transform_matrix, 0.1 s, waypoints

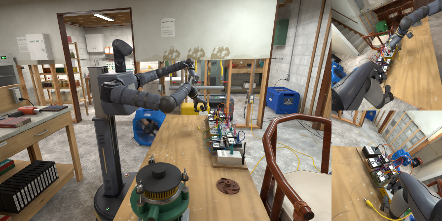R 582 102 121, 4 -6 -100, 88 47 1, 8, tips 17 31 106, 18 63 108, 6 44 74, -10 40 66, -21 39 60. L 500 402 272, -22 -18 -96, -65 76 1, 8, tips 18 -30 106, 18 -64 108, 6 -43 74, -10 -40 66, -22 -39 59. Base. Camera 549 -1171 532, -16 94 -30, 99 16 -3
right matrix: -0.470 0.882 0.038 0.582 0.880 0.471 -0.055 0.102 -0.067 0.008 -0.998 0.121; gripper: 0.008; thumb: 0.017 0.031 0.106; index: 0.018 0.063 0.108; middle: 0.006 0.044 0.074; ring: -0.010 0.040 0.066; little: -0.021 0.039 0.060
left matrix: -0.733 -0.645 -0.216 0.500 -0.621 0.764 -0.175 0.402 0.278 0.006 -0.961 0.272; gripper: 0.008; thumb: 0.018 -0.030 0.106; index: 0.018 -0.064 0.108; middle: 0.006 -0.043 0.074; ring: -0.010 -0.040 0.066; little: -0.022 -0.039 0.059
base: 0.000 0.000 0.000

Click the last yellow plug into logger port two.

right matrix: -0.400 0.916 -0.007 0.571 0.916 0.400 0.040 0.094 0.040 0.009 -0.999 0.100; gripper: 0.009; thumb: 0.017 0.030 0.107; index: 0.017 0.063 0.108; middle: 0.006 0.044 0.073; little: -0.022 0.039 0.059
left matrix: -0.733 -0.645 -0.215 0.500 -0.621 0.764 -0.174 0.401 0.277 0.006 -0.961 0.273; gripper: 0.009; thumb: 0.018 -0.030 0.107; index: 0.017 -0.064 0.108; little: -0.021 -0.039 0.059
